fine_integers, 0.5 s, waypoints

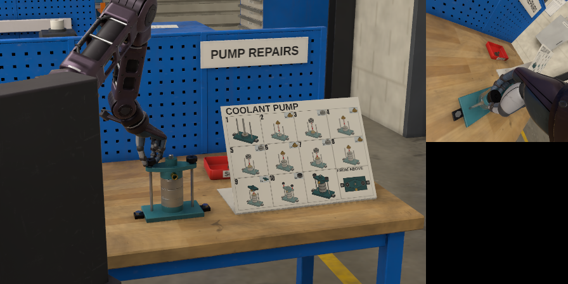R 250 -548 157, 0 0 -100, 8 -100 0, 22, tips 10 21 104, 21 55 105, 5 57 105, -9 34 48, -18 35 43. Base. Camera -1016 493 712, 67 -68 -30, -71 -70 0
24984,-54823,15720,31362,1178,71,2200,981,2103,10392,2091,5454,10480,544,5671,10474,-859,3444,4795,-1809,3466,4349,0,0,0

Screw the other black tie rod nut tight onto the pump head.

25006,-54839,15764,27341,-15465,-97,747,1512,3394,10102,1873,4905,10331,549,5082,10298,-857,3565,4672,-1785,3498,4298,4,10,1
